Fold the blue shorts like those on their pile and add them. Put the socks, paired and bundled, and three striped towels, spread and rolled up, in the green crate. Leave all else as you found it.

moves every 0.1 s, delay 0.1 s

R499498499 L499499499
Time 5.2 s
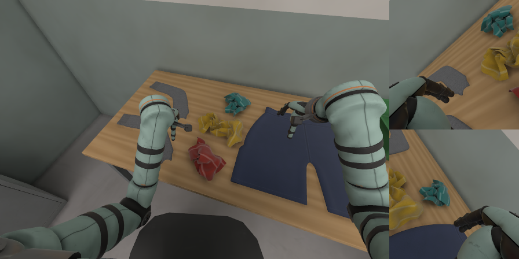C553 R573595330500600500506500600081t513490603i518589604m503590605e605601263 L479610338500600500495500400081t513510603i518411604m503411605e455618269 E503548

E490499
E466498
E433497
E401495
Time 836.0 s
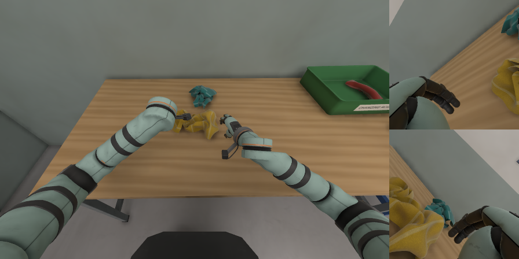C551 R528615346489588547479452585039t512513604i518565605m504565605e598605265 L466607348492599515548517414040t513487604i518434605m504434605e420598287 E500542

R492511506504500501500 L518515519498485498500
R491512507504500501500 L517517518498485497500
R492513507505500501500 L516519518498485497500
R492513506505499501500 L515519517498486497500
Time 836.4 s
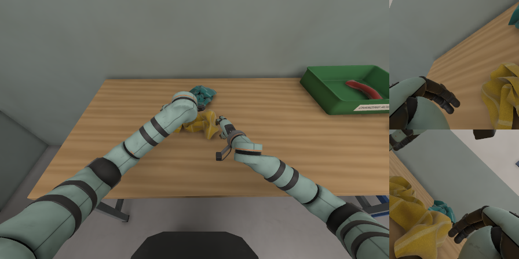C551 R524621350488584552480446582039t512513604i518565605m504565605e594608265 L475614357491599509567512427040t513487604i518434605m504434605e436597291 E500542

R494511505503499501500e495503501 L511515512499489497500
R496507503502500501500e496501502 L506510507499492498500
R497502500 L503505503
L500500500500499499500
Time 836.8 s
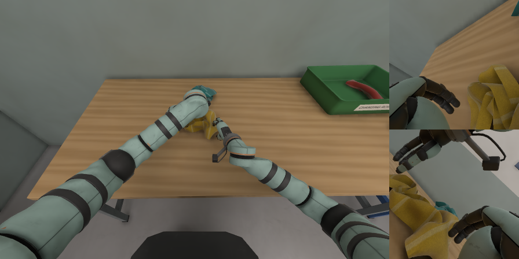C551 R522626352487582556481443580039t512513604i518565605m504565605e591610264 L479620362492600505578509438040t513487604i518434605m504434605e446592294 E500542

hold
hold
R500499500
hold
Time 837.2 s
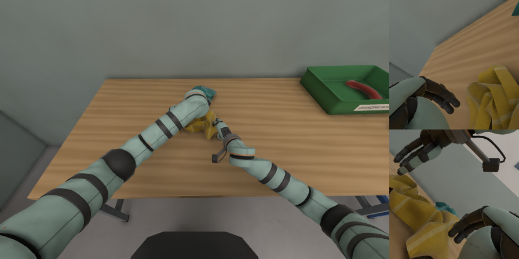C551 R522626352486582556481443580039t512513604i518565605m504565605e591610264 L479621362493600505578509438040t513487604i518434605m504434605e447592294 E500542

hold
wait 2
R499499500499500499500t500498500i500502500m500502500 L498501499t500498500i500501500
R499501501498501499500 L498503500t500493500i500505500m500502500
R498502502496502499500t500498500i500502500m500502500 L499505501500500499500t500497500i500502500m500501500
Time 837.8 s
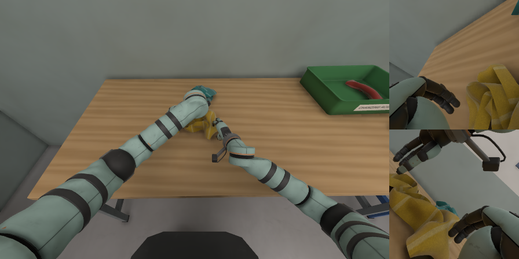C551 R522626353487582555480443580040t512513605i518565605m504566605e591610264 L479621362493600505578509438040t513487604i518435605m504434605e446592294 E500542

R498502503495502499500 L499507501t500492500i500505500m500503500
R498502504495501499500 L498508501499500499500t500503500i500498500m500501500
R498502505494501499500 L498508501499500498500i500498500e497495503
R497501506495502499500 L499508500m500499500e497496503
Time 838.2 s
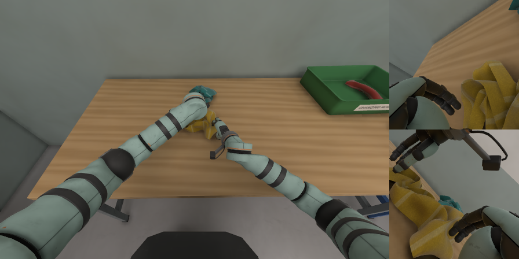C551 R522628354490587549482450585043t512511605i518567605m504567605e589609267 L479625363495600504578507438032t513482604i518438605m504437605e446591294 E500542

R497500506496502499500 L499508500499500499500
R498499507 L499508500
R498498509499500500500 L499506500
R498499508499500500500 L499506499
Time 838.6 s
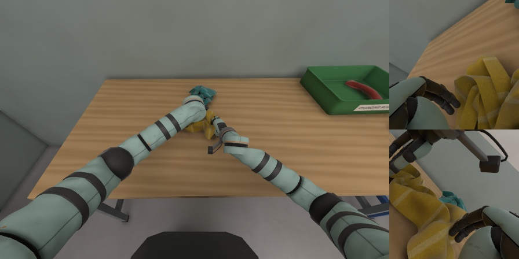C551 R521629357492589545483454587044t512511605i518567605m504567605e587608271 L479629364496600503578505438037t513485604i518436605m504436605e445591295 E500542

R498499508499500499500 L499505499
R498498506 L500503499
R499498504 L500502499
R499498502
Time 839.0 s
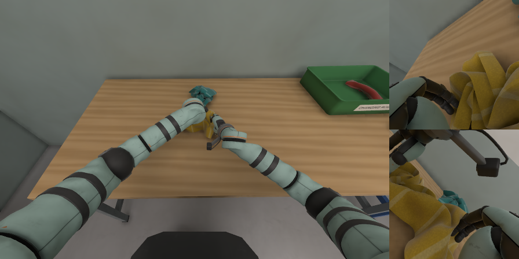C551 R520629361492590543482456588044t512511605i518567605m504567605e585607273 L479632364496600503578505438037t513486604i518436605m504436605e446591295 E500542

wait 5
R499498499
hold
hold
R499500499495500499500t500503500i500497500m500497500 Lt500497500i500503500m500502500
R499501500490500499500t500506500i500495500m500495500 Lt500495500i500505500m500505500
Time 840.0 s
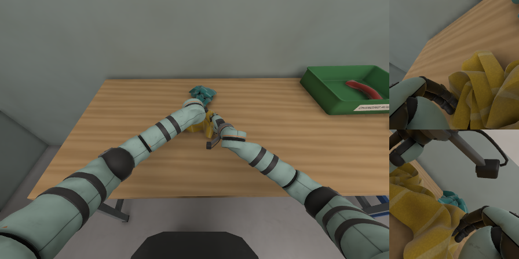C551 R520629362492590543482456588044t512511605i518567605m504567605e584607274 L479633364496600503578505438037t513486604i518436605m504436605e446591295 E500542

R500501501489500498500
R500500501489499498500t500505500i500495500m500495500e498488515 Lt500496500i500505500m500505500
R500500501488500498500t500504500i500495500m500495500 L500499498t500497500i500505500m500505500
R500500500489500498500t500504500i500495500m500495500 Lt500497500
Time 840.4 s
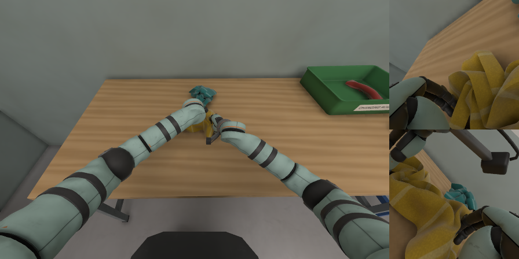C551 R520631362494596529481471594033t512517605i518562605m504562605e583603279 L479633364496600503578505438028t513481604i518441605m504441605e446591295 E500542

R500499499494500499500t500504500i500495500m500495500 Lt500497500i500505500m500505500
R499498499498500500500t500504500i500495500m500495500 Lt500497500i500505500m500505500
Rt500505500i500495500m500495500 Lt500497500i500505500
Rt500505500i500495500m500495500 Lt500496500i500505500m500505500
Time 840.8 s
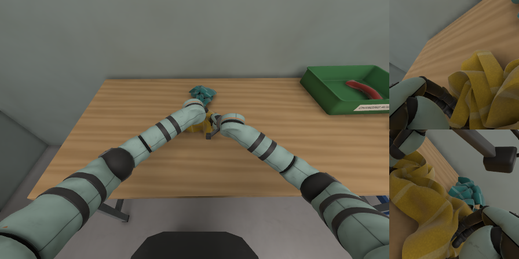C551 R520631362496598519481481596023t512521605i518556605m504556605e582601282 L479633364496600503578505438019t513478604i518447605m504446605e446591295 E500542

Rt500505500i500495500m500495500 Li500505500m500505500
Rt500505500i500495500m500495500 Lt500496500i500505500m500505500
Rt500505500i500495500m500495500 Lt500496500i500505500m500505500
Rt500505500i500494500m500495500 Lt500496500i500506500m500505500
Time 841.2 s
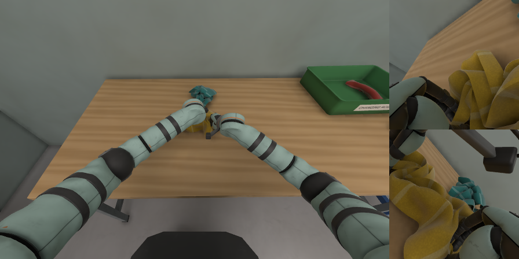C551 R520631362496598518481481596012t513526605i518551605m504551605e582601282 L479633364496600503578505438010t513475604i518452606m504452605e446591295 E500542

Rt500506500i500494500m500495500 Lt500496500i500506499m500505500
Rt500506500i500494500m500494500 Lt500496500i500507498m500505500
Rt500507499i500493498m500494499 Lt500495500i500506498m500505500
Rt500504499i500493498m500492499 Lt500494500m500505500
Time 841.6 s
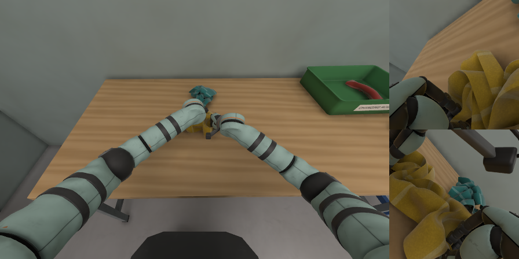C551 R520631362496598518481481596005t513529606i518545606m504547607e582601282 L479633364496600503578505438001t513472605i518458605m504457606e446591295 E500542

Rt500510497m500495497 Lt500497499i499501499m500501499
Rt501520493i498489496m500493496 Lt501487496i498507497m500505497
Rt502529488i498484493m501491494 Lt502478491i498513494m501508495
Rt503529487i498482492m501490495 Lt503472488i498518492m501511495
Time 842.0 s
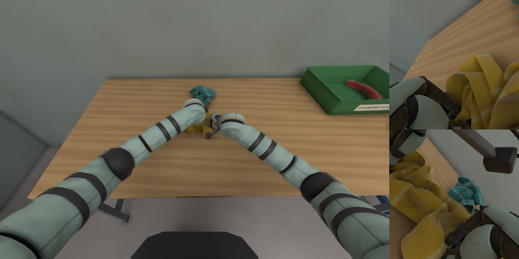C551 R520631362496598519481481596001t513530605i518543606m503544606e582601282 L479633364496600503578505438000t513471605i518458605m503459606e446591295 E500542

hold
hold
Ri499482491
R500498499 L500498499t503471487
R500492498501501500500 L499491498501502501500
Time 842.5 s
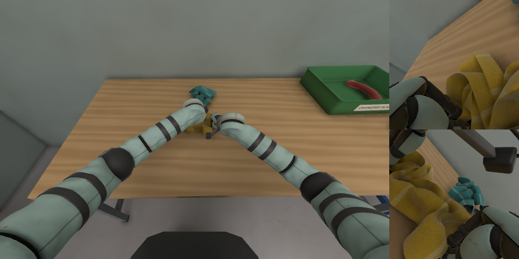C551 R520631362496598518481481596000t513531606i517543606m504544606e582601282 L479633364496600503578505438000t513472605i517459605m504460606e446591295 E500542

R501483496502502500500t503529487 L499482496503504503500
R501473494503502500500 L499473493505507504500
R502467493503503500500 L498467491505509505500e487501500
R503465494505504500500 L497465490506510506500e486500501
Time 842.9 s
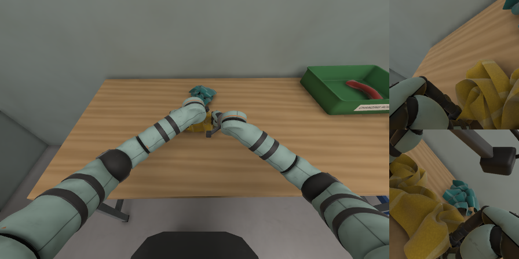C551 R521625360496598521483479596000t513531605i517544606m504545607e583601281 L479626363493599508574511433000t513472605i517459605m504460606e443592294 E500542

R504466495506503500500 L496465489507510506500e486501500
R505467496507503500500 L496466488507510506500e485501499
R507467496507503500500 L495467486507511506500
R508468496508503501500 L494468485507511505500
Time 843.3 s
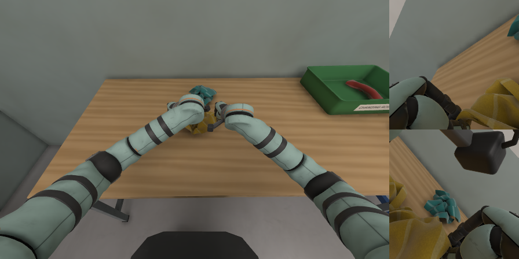C551 R523610359497595530488470595000t513531605i518544606m504545607e584599282 L477611359486597520561524424000t513472605i517459605m504460606e436593293 E500542

R509468496508503501500e507494501 L493468484507511505500
R509468497508503500500e507493503 L493467484507511506500
R509469497508503500500e505494503 L493468484507510505500
R509469498508503501500 L494468484508510504500
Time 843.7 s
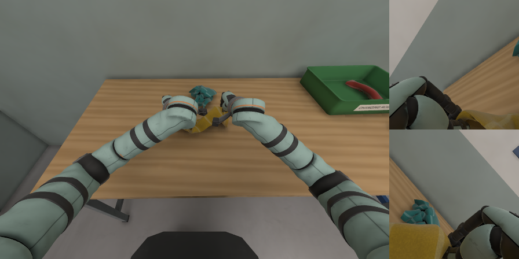C551 R527596358497591541492459591000t513532605i518544606m504545607e587597283 L474597353483593533545537419000t513471605i517459605m504461606e429594292 E500542

R508468499508503500500 L494467484508511504500e480487503
R508468499508503500500 L495467485508510504500e479484504
R507468499508503500500 L495467485509510503500e480483504
R508468499508503500500 L495467485509510502500e479483504
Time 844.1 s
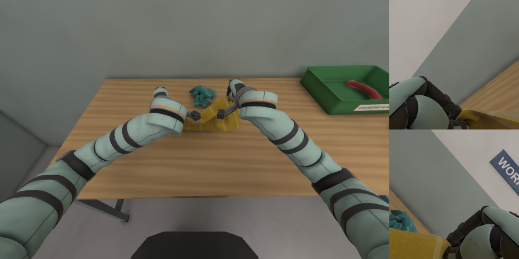C551 R530584358498586550496450586000t513532605i518544606m504545607e588595284 L472585348484588545531548418000t514471605i517459605m504461606e420590293 E500542

R507468500508502500500 L495468486508510502500e480481504
R507467501508502500500 L496467486509510503500e479478503
R508469501507503500500 L496468486509509502500e480477502
R506475501506503500500 L497475488506507502500e484481501
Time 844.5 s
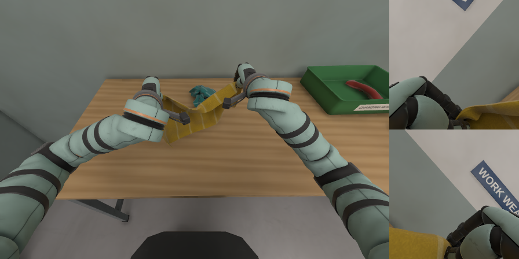C551 R534568359500579562500438579000t513532605i518544606m504545607e589591287 L470569341490579560515561422000t514471605i517459605m504461606e411582294 E500542

R504483500505502500500 L498482492504505501500
R502490500 L499490495
L500496498501501500500
L500498499
